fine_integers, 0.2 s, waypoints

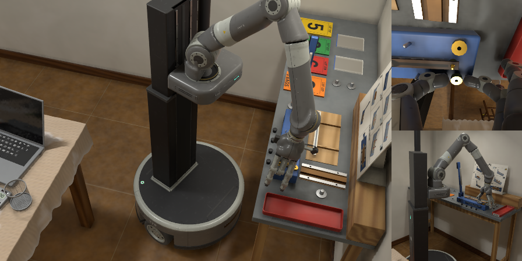R 503 -82 59, -16 -8 -98, 40 -92 1, 26, tips 0 -26 157, 30 94 176, 0 23 159, -30 95 176. Base. Camera 921 -1196 1495, -40 54 -74, 79 61 2
50291,-8162,5925,30245,6219,-2679,2553,0,-2606,15732,3034,9447,17630,0,2277,15933,-3034,9500,17608,0,0,0

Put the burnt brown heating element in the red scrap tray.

50268,-7932,7515,30312,5957,-2687,2798,0,-2706,15832,3034,9647,17530,0,2421,16026,-3034,9700,17508,1,3,0
